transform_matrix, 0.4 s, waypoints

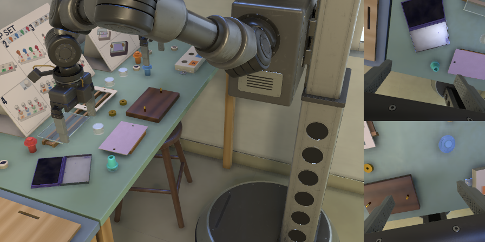R 456 -28 126, 0 0 -100, 0 -100 0, 110. L 427 468 172, 0 0 -100, 0 -100 0, 110. Base. Camera -150 1173 781, 32 -75 -57, -93 -37 -3
right matrix: 1.000 0.000 -0.001 0.456 0.000 -1.000 0.000 -0.028 -0.001 0.000 -1.000 0.126; gripper: 0.110
left matrix: 1.000 0.000 -0.001 0.427 0.000 -1.000 0.000 0.468 -0.001 0.000 -1.000 0.172; gripper: 0.110
base: 0.000 0.000 0.000

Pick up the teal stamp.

right matrix: 1.000 0.000 0.000 0.456 0.000 -1.000 0.000 -0.028 0.000 0.000 -1.000 0.113
left matrix: 1.000 0.000 0.000 0.427 0.000 -1.000 0.000 0.468 0.000 0.000 -1.000 0.159
